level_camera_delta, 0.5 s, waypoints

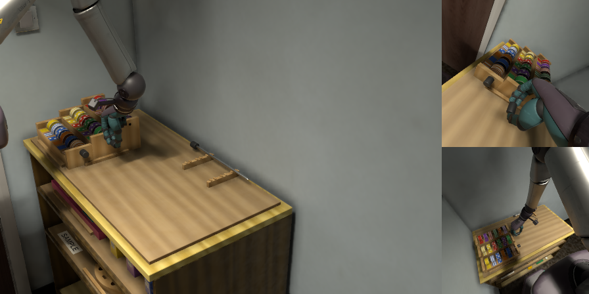R -318 699 1375, 0 100 0, -61 0 79, 20, tips 14 25 124, 24 61 126, 6 61 125, -10 43 56, -21 39 54. Base. Camera 784, 0 46 89, 100 0 0

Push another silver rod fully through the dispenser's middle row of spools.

R492499509501500500485t503516496i498492497m500497499r500500500l500499501 B500500500
